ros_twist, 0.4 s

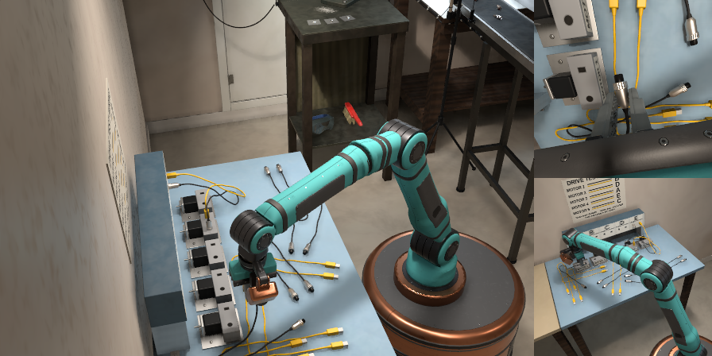R 816 314 109, 3 -5 -100, -100 0 -3, 16. Base. Camera 1071 1379 1283, -22 -77 -59, -95 31 -4

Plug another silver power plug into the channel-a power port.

twist: {linear: {x: 0.066, y: -0.007, z: 0.038}, angular: {x: -0.11, y: -0.20, z: 1.11}}
gripper: {position: 0.000}
cmd_vel: {linear: {x: 0.000, y: 0.000}, angular: {z: 0.000}}
